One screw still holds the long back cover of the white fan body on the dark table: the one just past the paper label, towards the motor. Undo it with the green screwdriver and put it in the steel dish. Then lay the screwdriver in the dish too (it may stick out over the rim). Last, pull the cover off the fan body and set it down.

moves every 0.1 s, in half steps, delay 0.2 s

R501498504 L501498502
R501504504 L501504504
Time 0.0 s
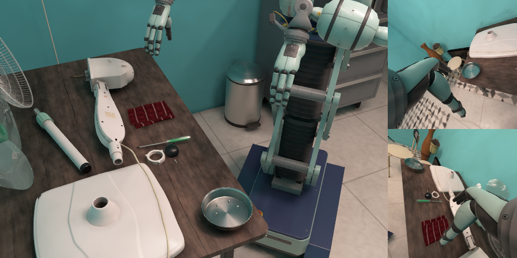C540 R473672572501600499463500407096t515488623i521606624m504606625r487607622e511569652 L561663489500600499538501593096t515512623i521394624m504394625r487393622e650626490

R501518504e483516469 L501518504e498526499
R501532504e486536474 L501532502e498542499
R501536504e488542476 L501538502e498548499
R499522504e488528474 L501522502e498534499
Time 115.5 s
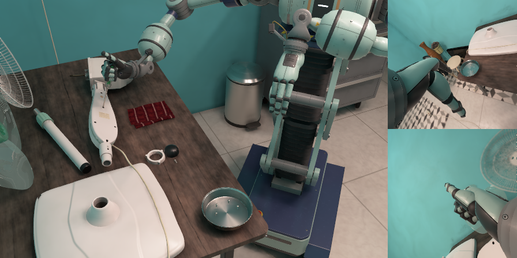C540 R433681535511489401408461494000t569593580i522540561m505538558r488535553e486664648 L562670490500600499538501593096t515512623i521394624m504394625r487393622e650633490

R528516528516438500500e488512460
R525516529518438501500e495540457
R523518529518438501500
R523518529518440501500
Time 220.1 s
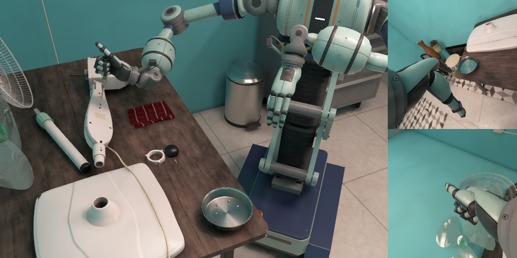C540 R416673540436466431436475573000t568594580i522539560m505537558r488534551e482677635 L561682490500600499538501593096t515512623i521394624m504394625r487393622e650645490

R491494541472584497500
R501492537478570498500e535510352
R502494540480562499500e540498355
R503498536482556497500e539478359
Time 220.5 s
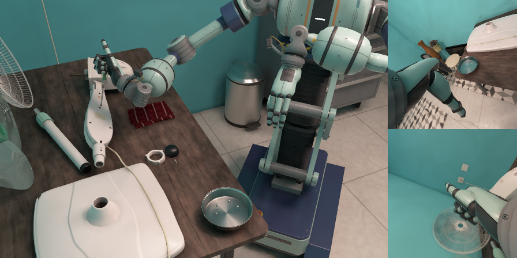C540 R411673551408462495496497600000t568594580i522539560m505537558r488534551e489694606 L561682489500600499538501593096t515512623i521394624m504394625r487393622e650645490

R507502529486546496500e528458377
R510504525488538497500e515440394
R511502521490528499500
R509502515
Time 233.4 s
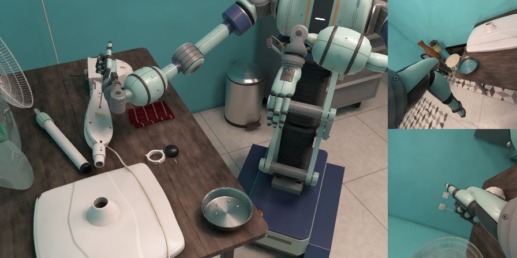C540 R411676560416467544543510590000t568594580i522539560m505537557r488534551e496686575 L561682489500600499538501593096t515512623i521394624m504394625r487393622e650645490

hold
R508500510
R506502508
R505504505502494501500
R505506503503488503500
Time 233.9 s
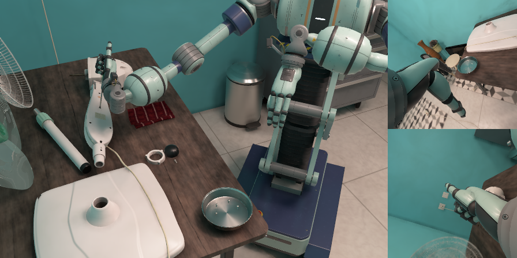C540 R411676560416468544543510590000t568594580i522539560m505537558r488534551e496685575 L561682490500600499538501593096t515512623i521394624m504394625r487393622e650645490

R504506499505482503500
R504508491507474504500
R504508485511464505500
R504506478513456505500
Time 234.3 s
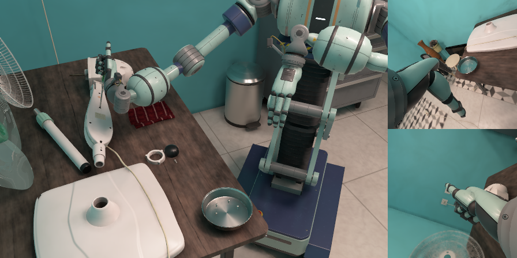C540 R410676558412466533533508594000t568594580i522539560m505538558r488534551e496690579 L562682490500600499538501593096t515512623i521394624m504394625r487393622e650645490

R503508474515450504500
R505508472517446505500
R510510471517444505500e493516573
R511510474515444504500
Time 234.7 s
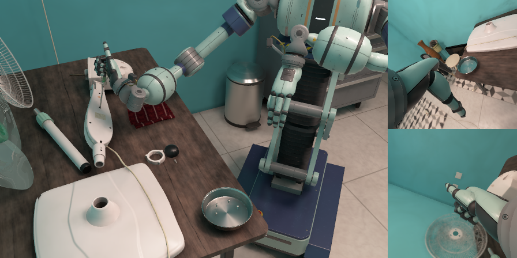C540 R410675552407462499500498600000t568594580i522539560m505538558r488534551e497700594 L562682490500600499538501593096t515512623i521394624m504394625r487393622e650645490

R513512474515442504500
R515514475516442502500
R518516478516444502500
R520516480516444502500e481466563
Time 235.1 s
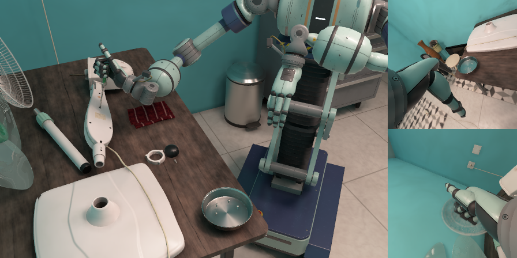C540 R413675544418462457460484590000t568594580i522539560m505538558r488534551e494702615 L562682490500600499538501593096t515512623i521394624m504394625r487393622e650645490

R521518483515442500500e478452560
R522518485515442500500e478446552
R525518490515444500500e480442544
R526520494515444500500
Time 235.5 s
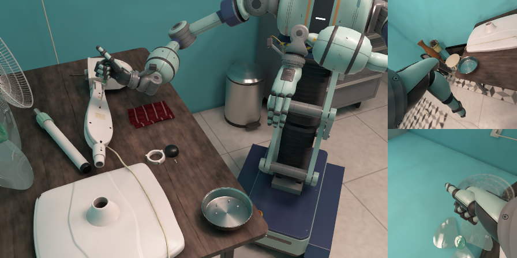C540 R418677537444469423429471564000t568594580i522539560m505538558r488534551e489692633 L562682490500600499538501593096t515512623i521394624m504394625r487393622e650645490

R525518498515444500500
R526518505515444498500
R526516511515444498500e482428504
R527516513515444498500e486440492
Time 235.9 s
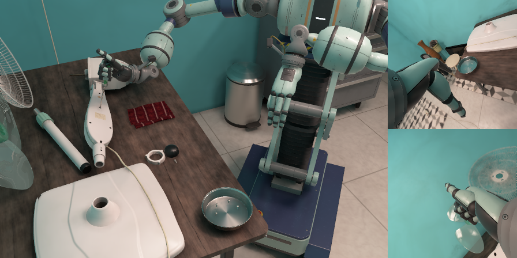C540 R425679534480481404411463526000t568594580i522539560m505538558r488534551e484673644 L562682490500600499538501593096t515512623i521394624m504394625r487393622e650645490

R529516516515444498500
R528514518515444498500
R524514519513452497500
R518510517509464496500
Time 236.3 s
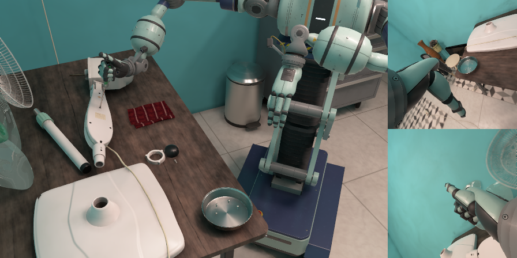C540 R433681534521494402410460483000t568594580i522539560m505538558r488534551e480653643 L562682489500600499538501593096t515512623i521394624m504394625r487393622e650645490

R512510516505478495500
hold
hold
R512508516501484498500
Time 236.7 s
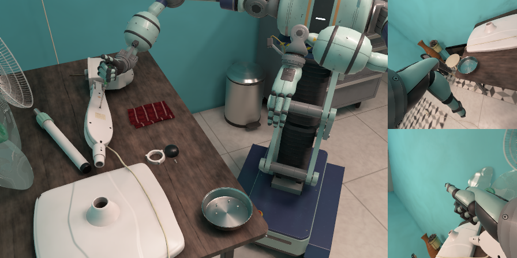C540 R436683535541501409416463462000t568594580i522539560m505538558r488534551e480652643 L562682490500600499538501593096t515512623i521394624m504394625r487393622e650645490

R518510519505472497500
R519510524507468498500
R519512524507470498500
R514510518505480497500
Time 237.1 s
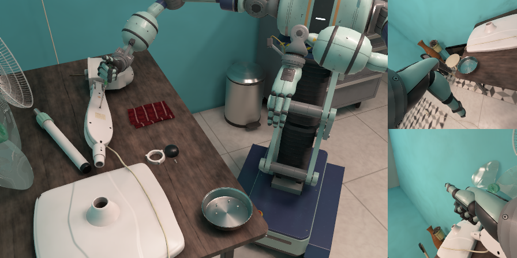C540 R438683536552505415421464450000t568594580i522539560m505538558r488534551e480654643 L562682490500600499538501593096t515512623i521394624m504394625r487393622e650645490

hold
hold
hold
R508508517503486497500
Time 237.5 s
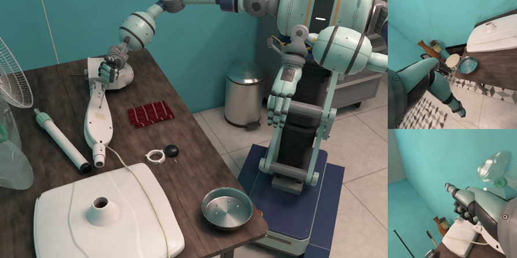C540 R440684537561508421428465440000t568594580i522539560m505538558r488534551e480657643 L562682490500600499538501593096t515512623i521394624m504394625r487393622e650645490

R513510520507472498500
R515510521507468498500
R515512521509470498500
R510510515507480498500
